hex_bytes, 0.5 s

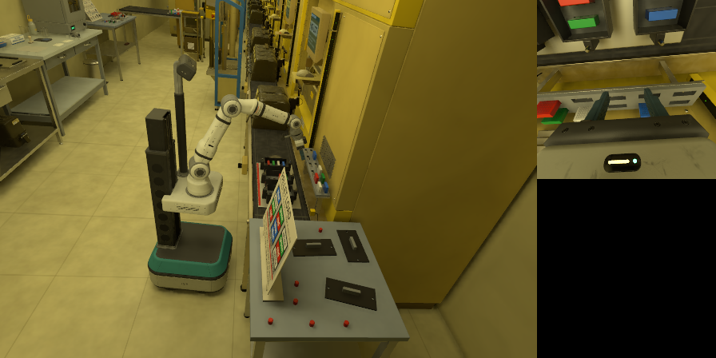R 299 910 1626, 36 93 1, -6 1 100, 62. Base. Camera 1048, 6 56 83, 99 -10 0

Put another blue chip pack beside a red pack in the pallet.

414A3D84E7E67FD80E701800800800
